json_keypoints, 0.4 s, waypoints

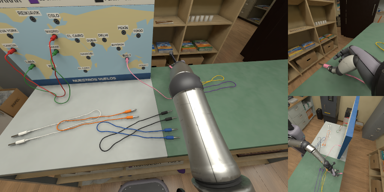R 770 -281 55, 76 27 -59, 32 -95 -1, 15, tips 12 19 104, 13 59 105, 5 36 62, -8 34 55. Base. Head -6 49. Camera 130 -9 490, 66 -7 -75, -10 -99 0
{"arm": {"points": [678.7, -313.3, 125.5, 764.6, -264.4, 55.2, 776.1, -298.0, 54.9], "thumb": [12.0, 19.4, 104.4], "index": [12.5, 58.8, 105.5], "middle": [5.0, 36.2, 62.2], "ring": [-8.4, 33.5, 55.4]}, "base": [0.0, 0.0, 0.000], "head": [-0.100, 0.850]}

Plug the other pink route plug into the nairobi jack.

{"arm": {"points": [679.1, -311.7, 120.4, 765.8, -263.9, 50.3, 777.1, -297.5, 50.3], "thumb": [12.2, 19.4, 104.3], "index": [12.4, 58.6, 105.4], "middle": [4.7, 36.6, 61.8], "ring": [-8.4, 34.4, 54.9]}}
